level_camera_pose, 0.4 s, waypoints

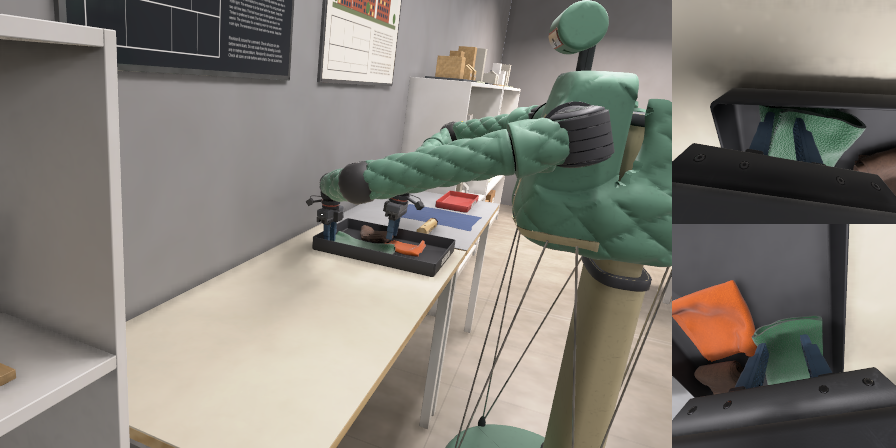R 246 526 1755, -7 100 3, -41 0 -91, 45. L 26 587 1830, 5 100 0, 57 -3 82, 28. Base. Camera 618, 2 28 96, 100 -8 0
R561632689493600503459500409045 L506647707505600500557497582028 B500500500

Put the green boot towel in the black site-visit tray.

R561632689493600504459501409046 L506647708505600500557497582014
